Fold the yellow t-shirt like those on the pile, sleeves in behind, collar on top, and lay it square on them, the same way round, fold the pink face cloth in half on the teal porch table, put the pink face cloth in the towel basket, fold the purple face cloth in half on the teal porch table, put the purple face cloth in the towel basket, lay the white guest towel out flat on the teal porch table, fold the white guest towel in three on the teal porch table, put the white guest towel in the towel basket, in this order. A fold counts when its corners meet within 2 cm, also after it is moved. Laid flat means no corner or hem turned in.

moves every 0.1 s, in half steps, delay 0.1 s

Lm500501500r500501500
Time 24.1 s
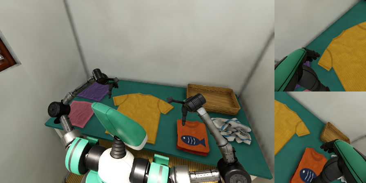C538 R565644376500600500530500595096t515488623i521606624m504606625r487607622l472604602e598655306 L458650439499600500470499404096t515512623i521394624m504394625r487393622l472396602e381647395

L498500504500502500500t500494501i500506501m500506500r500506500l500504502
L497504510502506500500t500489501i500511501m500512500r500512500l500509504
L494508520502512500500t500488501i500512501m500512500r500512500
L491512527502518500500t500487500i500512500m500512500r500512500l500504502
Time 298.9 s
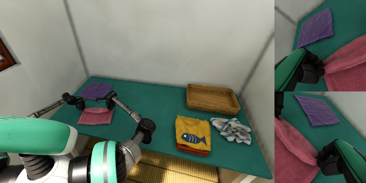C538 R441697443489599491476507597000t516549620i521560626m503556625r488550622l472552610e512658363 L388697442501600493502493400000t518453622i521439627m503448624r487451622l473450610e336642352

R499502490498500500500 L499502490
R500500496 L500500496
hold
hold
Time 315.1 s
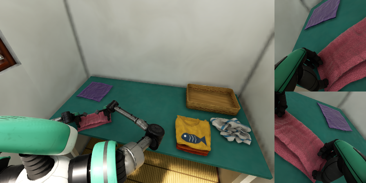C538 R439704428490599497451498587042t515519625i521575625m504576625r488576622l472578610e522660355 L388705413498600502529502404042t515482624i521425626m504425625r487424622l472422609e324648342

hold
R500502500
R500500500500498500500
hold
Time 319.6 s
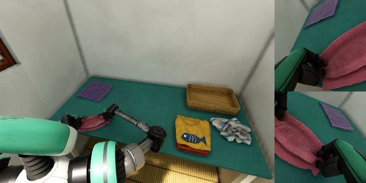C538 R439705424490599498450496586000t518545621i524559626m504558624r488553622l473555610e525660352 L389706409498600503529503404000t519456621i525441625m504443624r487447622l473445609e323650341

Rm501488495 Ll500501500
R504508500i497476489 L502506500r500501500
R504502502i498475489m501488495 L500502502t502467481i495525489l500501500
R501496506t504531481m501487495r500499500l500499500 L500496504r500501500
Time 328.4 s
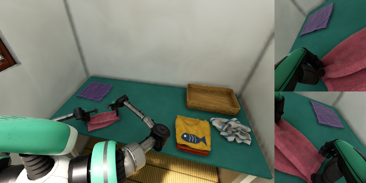C538 R455696435490599497450498587059t515509624i521584625m504584625r488585621l472587609e528655352 L405702419499600503529503404000t517455622i521440626m503444625r487450622l472448610e338649351

L500498498
L500496496498498500500
L503492494
L505492492496496498500
L507492489494492497500
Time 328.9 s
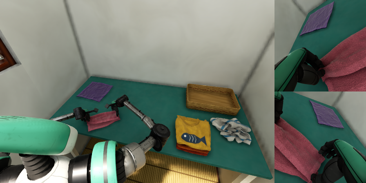C538 R455696435490599497450498587059t515509624i521584625m504584625r488585621l472587609e528655352 L406701418499600501531501405000t517456622i521440626m503444625r487450622l472448610e338649351

L509494485494490497500
L512500481496494500500
L510506481496498500500
L508508483
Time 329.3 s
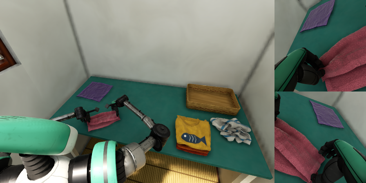C538 R455696435490599497450498587059t515509624i521584625m504584625r488585621l472587609e528655352 L408701414500600498536498407000t517456622i521440626m503444625r487450622l472448610e340649352

L507510487
L505510490
L505508494
L502504496
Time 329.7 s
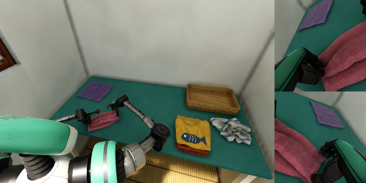C538 R455696435490599497450498587059t515509624i521584625m504584625r488585621l472587609e528655352 L409703412500600497535497407000t517456622i521440626m503444625r487450622l472448610e340651352

L500502498
hold
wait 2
L500504496
L503508494t504467480i499527488
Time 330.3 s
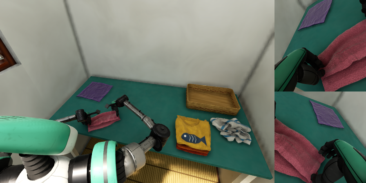C538 R455696435490599497450498587059t515509624i521584625m504584625r488585621l472587609e528655352 L409703412500600497535497407000t517456622i521440626m503444625r487450622l472448610e340651352

L503506492t502476487i499521491m501508496r500498500l500497500
L505500490t500493497i500510496m501503498r500494500l500495500
L505500488t498512502i501497499m501493500r500489500l500488500
L505500488t498509502i501502499m501498500r500494500l500494500
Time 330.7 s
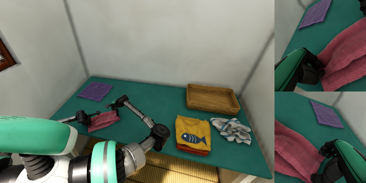C538 R455696435490599497450498587059t515509624i521584625m504584625r488585621l472587609e528655352 L410704410500600497535497407001t517458622i521440626m503442625r487444622l472443610e340652351

L503500488t497516502i500496499m501494500r500492500l500494500
L503500488t499508501i500498500m500498500r500496500l500496500
L503500488t500509500i500492500m500493500r500492500l501492500
L505498488t501501500i500497500m500498500r500497500l500496500
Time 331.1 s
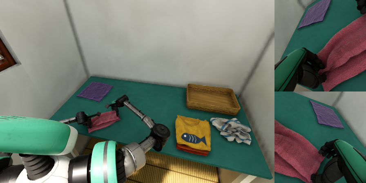C538 R455696435490599497450498587059t515509624i521584625m504584625r488585621l472587609e528655352 L411704408500600497536497407018t514471624i521437625m504437625r487437622l472436610e340652351

L505498488t500505500i500493500m500493500r500493500l500492500
L505498490t500510500i500490500m500489500r500489500l500489500
L503492492t500514500i500487500m500486500r500488500l500486500e498490502
L500482498t500501500i500499500m500499500r500499500l500500499
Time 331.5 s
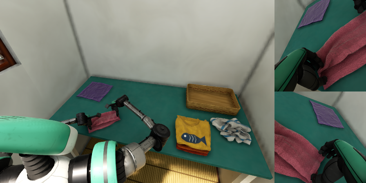C538 R455696435490599497450498587059t515509624i521584625m504584625r488585621l472587609e528655352 L412703405500600497535497407041t515481624i521425625m504425625r487425622l472422610e340652351

L497474506t500502500i500499500m500499500r500498500l500499499
L495470512502498500500t500502500i500498500m500499500r500497500l500498500
L494474518506494501500t500510500i500490500m500490500r500490500l501492500
L494480522510492503500l500492500
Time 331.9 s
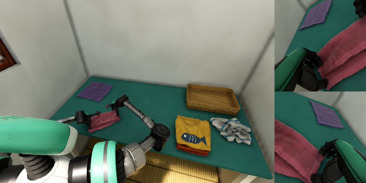C538 R455696435490599497450498587059t515509624i521584625m504584625r488585621l472587609e528655352 L411698407500600498537499407045t515483624i521423625m504423625r487422622l472420609e340649352

L496488520
L497494514
L497498508502500500500l500499500
L498498502
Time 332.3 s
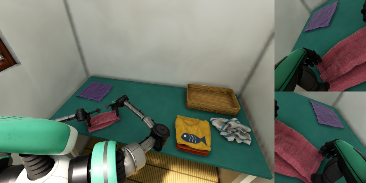C538 R455696435490599497450498587059t515509624i521584625m504584625r488585621l472587609e528655352 L410696411499600502539502408059t515490624i521416625m504416625r487416622l472414609e341648353

hold
hold
L498500502498500500500t500497500i500503500m500503500r500503500l500503500
L493500505496498498500t500491500i500508500m500508500r500508500l500508500
